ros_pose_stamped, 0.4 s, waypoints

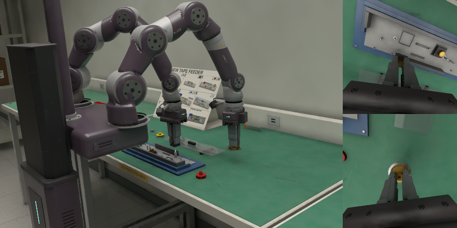R 438 -272 82, 0 0 -100, 94 35 0, 15. L 314 -82 81, 0 1 -100, -17 98 1, 12. Base. Camera -527 -1174 527, 59 77 -24, 78 -62 -6
right_pose: {position: {x: 0.4380, y: -0.2723, z: 0.0820}, orientation: {x: -0.571, y: -0.821, z: -0.002, w: 0.000}}
right_gripper: {position: 0.0151}
left_pose: {position: {x: 0.3138, y: -0.0824, z: 0.0812}, orientation: {x: -0.088, y: 0.996, z: 0.004, w: 0.001}}
left_gripper: {position: 0.0121}
base: {forward: 0.0000, left: 0.0000, turn_left: 0.000}

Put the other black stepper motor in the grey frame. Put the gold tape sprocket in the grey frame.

right_pose: {position: {x: 0.4382, y: -0.2722, z: 0.0823}, orientation: {x: -0.571, y: -0.821, z: -0.002, w: 0.000}}
right_gripper: {position: 0.0000}
left_pose: {position: {x: 0.3141, y: -0.0823, z: 0.0811}, orientation: {x: -0.088, y: 0.996, z: 0.003, w: 0.000}}
left_gripper: {position: 0.0011}
base: {forward: -0.0382, left: 0.0067, turn_left: -0.005}
